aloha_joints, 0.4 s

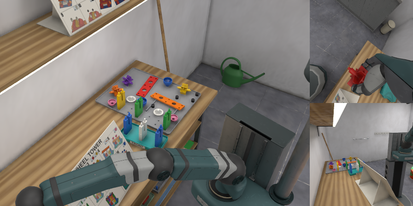R joints 22 53 39 87 -26, 634 -230 338, -58 -5 -81, 81 6 -59, 40, tips 15 17 124, 21 75 125, 4 69 125. Torso joints 674. Base. Camera 799 297 1332, -56 -51 -66, -69 72 3
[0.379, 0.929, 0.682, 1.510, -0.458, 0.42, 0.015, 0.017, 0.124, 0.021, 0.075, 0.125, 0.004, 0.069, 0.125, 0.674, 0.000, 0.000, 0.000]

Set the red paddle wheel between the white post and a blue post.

[0.529, 0.934, 0.671, 1.521, -0.298, 0.26, 0.016, 0.036, 0.121, 0.020, 0.065, 0.123, 0.004, 0.065, 0.125, 0.674, 0.000, 0.000, 0.000]
